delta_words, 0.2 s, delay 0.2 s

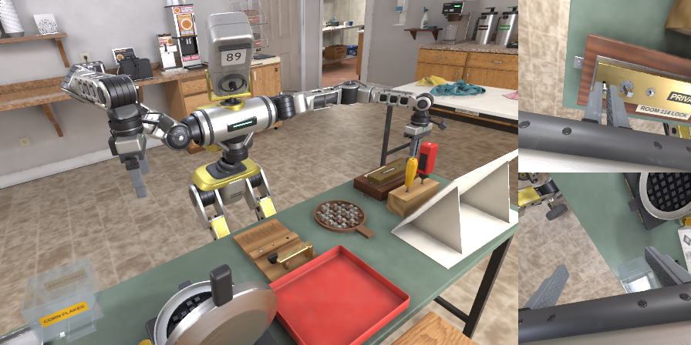R -302 336 631, 0 100 0, 27 0 -96, 110. L 595 568 1147, -3 100 -2, -84 -4 -54, 8. Base. Camera 671, -4 47 88, 100 8 0

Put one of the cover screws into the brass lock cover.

R right 0 L down 9 close 8 B500500500
